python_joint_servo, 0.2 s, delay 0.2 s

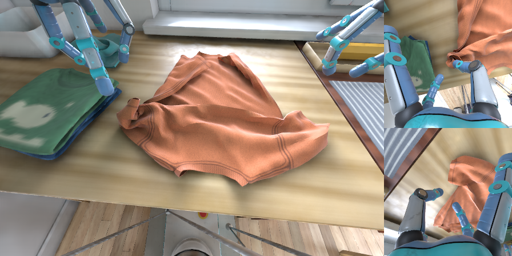R joints 59 69 -64 129 81 -81 -16, 350 -246 110, -1 8 -100, 3 100 8, 30, tips 0 -21 123, 96 0 108, 0 22 123, -94 0 110. L joints 86 49 -87 120 -93 73 20, 362 136 120, -2 -3 -100, 38 -93 2, 29, tips 0 21 123, 96 0 108, 0 -21 123, -96 0 109. Torso joints 401. Base. Head 0 56. Camera 148 0 240, 56 0 -83, 0 -100 0
right.servo_j([1.035, 1.199, -1.115, 2.253, 1.411, -1.420, -0.284])
right.gripper.move(0.030)
right.move_thumb(0.000, -0.021, 0.123)
right.move_index(0.096, 0.000, 0.108)
right.move_middle(0.000, 0.022, 0.123)
right.move_ring(-0.094, 0.000, 0.110)
left.servo_j([1.509, 0.863, -1.526, 2.099, -1.622, 1.281, 0.354])
left.gripper.move(0.029)
left.move_thumb(0.000, 0.021, 0.123)
left.move_index(0.096, 0.000, 0.108)
left.move_middle(0.000, -0.021, 0.123)
left.move_ring(-0.096, 0.000, 0.109)
torso.move(0.401)
base.move(0.000, 0.000, 0.000)
head.move(0.002, 0.979)

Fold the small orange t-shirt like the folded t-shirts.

right.servo_j([1.137, 1.101, -1.144, 2.086, 1.453, -1.457, -0.581])
right.gripper.move(0.029)
right.move_thumb(0.000, -0.022, 0.123)
right.move_index(0.097, 0.000, 0.109)
right.move_middle(0.000, 0.021, 0.123)
right.move_ring(-0.097, 0.000, 0.108)
left.servo_j([1.539, 0.836, -1.519, 1.990, -1.565, 1.269, 0.385])
left.gripper.move(0.028)
left.move_thumb(0.000, 0.020, 0.123)
left.move_index(0.096, 0.000, 0.109)
